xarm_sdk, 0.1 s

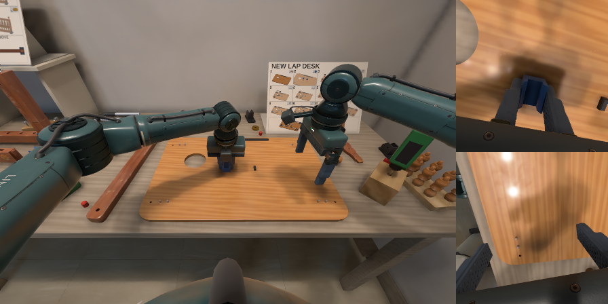R 460 -217 130, 0 0 -100, 100 10 0, 110. L 553 6 31, 17 0 -99, 0 -100 0, 27. Base. Head 0 40. Camera 115 0 458, 77 0 -64, 0 -100 0
right.set_servo_cartesian([459.6, -216.7, 129.9, -179.9, -0.1, 95.7])
right.set_gripper_position(850)
left.set_servo_cartesian([553.2, 6.0, 30.9, -179.9, -9.9, 0.2])
left.set_gripper_position(209)
base.move(0.0, 0.0, 0.0)
head.move(0.0, 40.0)

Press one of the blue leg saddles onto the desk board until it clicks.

right.set_servo_cartesian([459.4, -216.7, 129.4, -180.0, -0.1, 95.7])
left.set_servo_cartesian([554.2, 6.0, 34.9, -179.9, -9.4, 0.3])
left.set_gripper_position(410)
base.move(-0.1, 0.1, 0.0)
